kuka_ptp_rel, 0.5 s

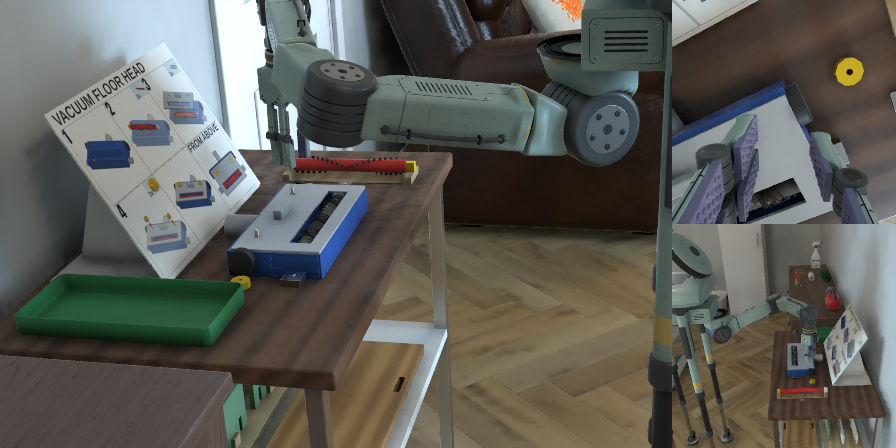R joints -36 101 78 100 -103 -100 -41, 706 -133 107, 0 0 -100, -43 -90 0, 36. Torso joints 549. Base. Camera 123 1524 696, 28 -88 -38, -96 -27 -8

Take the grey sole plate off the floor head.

PTP_REL {A1 -13.30, A2 0.46, A3 -0.87, A4 5.33, A5 -1.74, A6 0.73, A7 54.19}
